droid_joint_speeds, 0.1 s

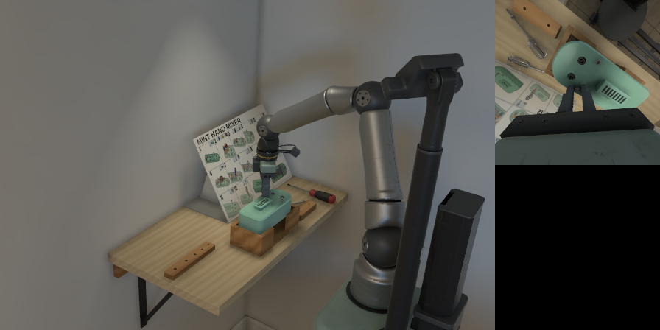R joints 53 28 44 105 -22 57 -37, 502 -156 131, 0 0 -100, -61 79 0, 15. Torso joints 529. Base. Camera -376 1331 1080, 48 -75 -44, -83 -55 4

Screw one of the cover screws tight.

[0.44, 0.25, 0.62, 0.00, -0.44, 0.13, -1.83, 0.87, 0.007, 0.000, 0.000, 0.00]
